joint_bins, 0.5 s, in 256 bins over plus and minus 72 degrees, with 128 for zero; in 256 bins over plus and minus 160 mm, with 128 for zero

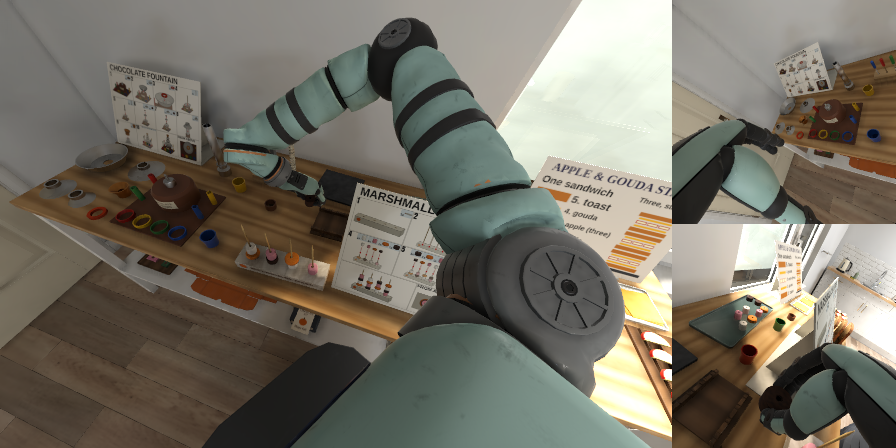R joints 109 51 -116 97 -113 119 -13, 453 -275 196, 20 -26 -95, -81 -59 -1, 21, tips 13 22 104, 17 56 105, 4 56 105. L joints 136 74 -81 112 136 -107 103, 414 147 519, 0 0 -100, -100 0 0, 81, tips 13 10 103, 18 -89 104, 3 -90 105. Torso joints 265. Base. Head -39 47. Camera 109 -49 606, 46 -43 -78, -62 -78 7

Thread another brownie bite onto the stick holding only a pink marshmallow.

129 133 136 174 125 125 160 21 128 128 128 128 128 128 128 128 128 128 128 128 128 128 128 128 255 128 128 128 128 128 128 128 128 128 128 128 128 128 128 128
